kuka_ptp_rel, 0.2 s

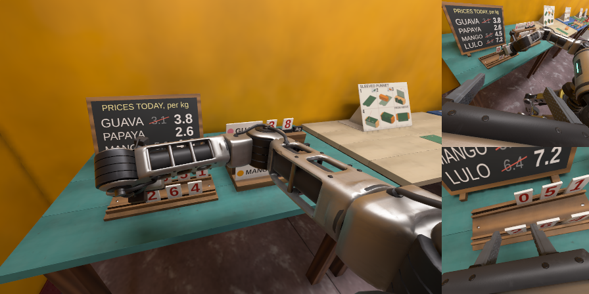R joints 83 21 -86 103 -136 99 96, 521 -70 95, 61 -20 -77, -32 -95 -1, 55. L joints 20 76 32 108 -42 95 -27, 313 310 355, 27 -84 -48, -94 -33 4, 110. Torso joints 362. Head -33 29. Camera 116 -50 422, 73 -48 -48, -55 -84 0

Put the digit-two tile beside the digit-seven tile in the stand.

R: PTP_REL {A1 -1.53, A2 0.03, A3 -1.18, A4 -2.17, A5 -1.82, A6 -2.63, A7 -0.54}
L: PTP_REL {A1 -0.01, A2 -0.08, A3 0.12, A4 0.02, A5 -0.02, A6 0.08, A7 0.06}
